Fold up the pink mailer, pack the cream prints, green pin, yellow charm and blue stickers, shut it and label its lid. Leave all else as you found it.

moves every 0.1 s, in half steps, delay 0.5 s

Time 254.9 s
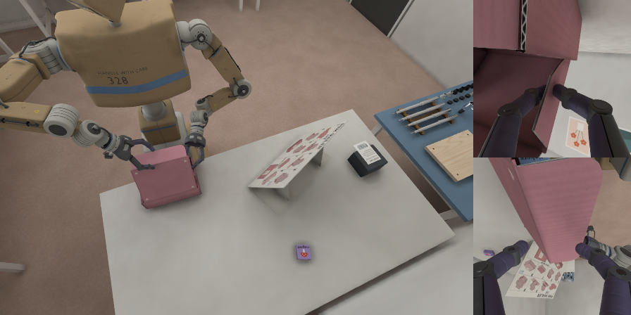C561 R426701360553584512481498598060t500461646i500538647e331632357 L458729366491521403599513494000t500508645i500493647e510704459

hold
hold
R498514500504502500500
R498528496506502502500
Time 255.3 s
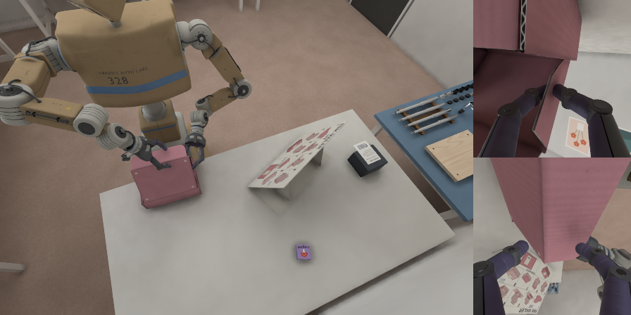C561 R437703362543588520469494595060t500461646i500538647e353629361 L458729366491521403599513494000t500508645i500493647e510704460

R498534496
R498536498496500498500
R500534496486500495500
R501532492484502495500i500499500
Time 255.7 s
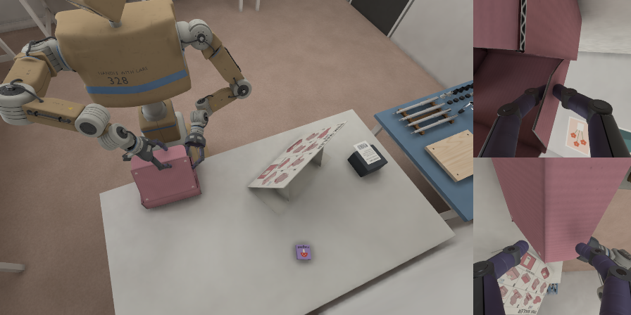C561 R437703362543588520469494595060t500461646i500538647e354629361 L458729366491521403599513494000t500508645i500493647e510704460

R503528486496502498500
R503530482508500503500i500498500
R506528478512500505500i500497500
R506522478508500503500
